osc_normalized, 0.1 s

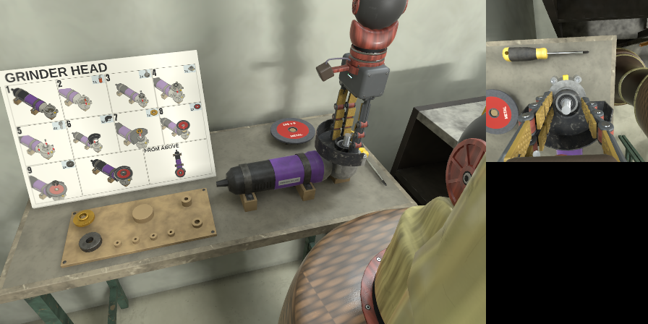R 424 -180 919, 0 0 -100, -99 17 0, 48. Camera -31 256 1345, 71 -29 -64, -39 -92 -2

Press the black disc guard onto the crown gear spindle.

[0.005, 0.002, -0.013, 0.000, 0.000, 0.000, 0.40]
